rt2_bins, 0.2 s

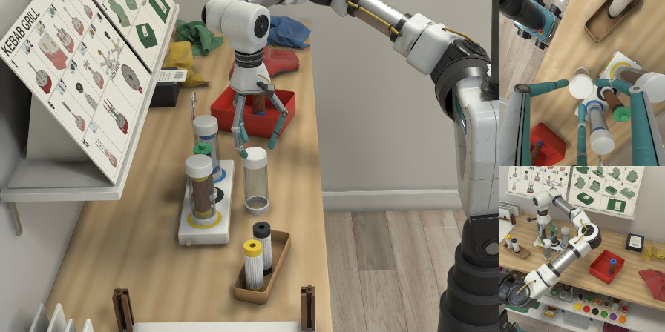R 518 -86 175, 0 0 -100, 100 5 0, 61, tips 0 -37 199, 32 19 199, -32 18 200. Base. Camera 401 1331 1042, 8 -84 -54, -100 -6 -5

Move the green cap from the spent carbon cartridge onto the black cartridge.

0 133 127 138 128 128 128 184 128 134 128 123 124 128 134 124 128 128 128 128
